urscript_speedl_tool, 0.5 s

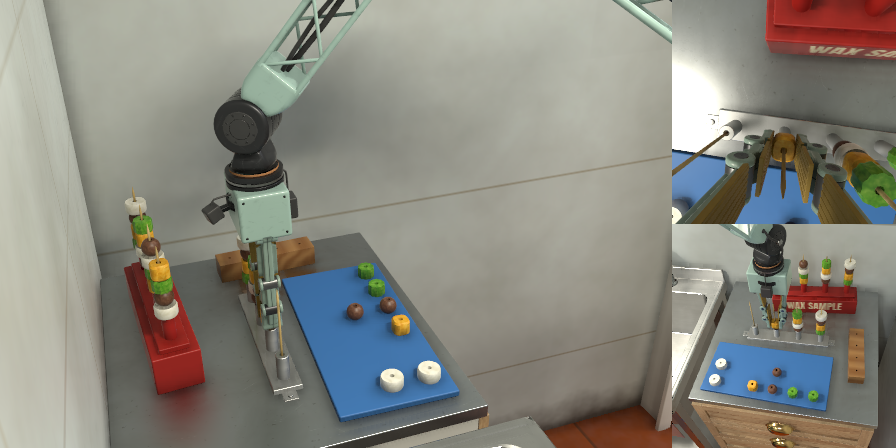R -135 702 1026, 1 100 0, -30 1 95, 28. Camera 1689, -1 47 88, 100 3 0

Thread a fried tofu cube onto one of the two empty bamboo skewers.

speedl(in_tool([0.000, 0.001, 0.018, -0.01, 0.00, 0.00]), a=5)
rq_move(194)
